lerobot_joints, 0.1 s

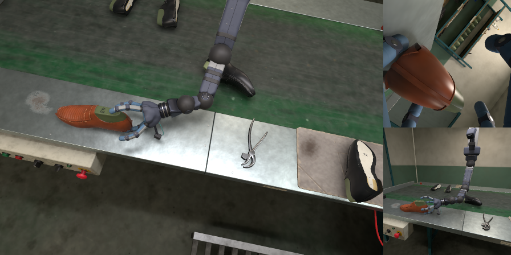R joints 8 35 48 56 -5 10, 549 -344 800, 43 -89 -15, -1 -17 99, 127, tips 0 -71 146, 71 0 147, 0 72 147, -66 2 147. Torso joints 227. Base. Camera 888 -79 1551, -45 0 -89, -19 98 9
{"j1.pos": 7.7, "j2.pos": 35.1, "j3.pos": 48.3, "j4.pos": 55.7, "j5.pos": -4.7, "j6.pos": 10.2, "grip.pos": 85, "thumb_x.pos": 0.0, "thumb_y.pos": -71.3, "thumb_z.pos": 146.3, "index_x.pos": 70.7, "index_y.pos": 0.1, "index_z.pos": 146.7, "middle_x.pos": 0.1, "middle_y.pos": 71.9, "middle_z.pos": 147.0, "ring_x.pos": -66.3, "ring_y.pos": 1.6, "ring_z.pos": 147.5, "t1.pos": 227.3, "forward.pos": 0.0, "left.pos": 0.0, "turn_left.pos": 0.0}

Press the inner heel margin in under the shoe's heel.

{"j1.pos": 8.4, "j2.pos": 32.8, "j3.pos": 52.3, "j4.pos": 55.0, "j5.pos": -5.7, "j6.pos": 16.8, "grip.pos": 83, "thumb_x.pos": 0.0, "thumb_y.pos": -71.3, "thumb_z.pos": 146.3, "index_x.pos": 65.2, "index_y.pos": 0.1, "index_z.pos": 146.7, "middle_x.pos": 0.0, "middle_y.pos": 66.9, "middle_z.pos": 147.0, "ring_x.pos": -61.1, "ring_y.pos": 0.1, "ring_z.pos": 146.4, "t1.pos": 227.2, "forward.pos": 0.0, "left.pos": -0.1, "turn_left.pos": 0.0}
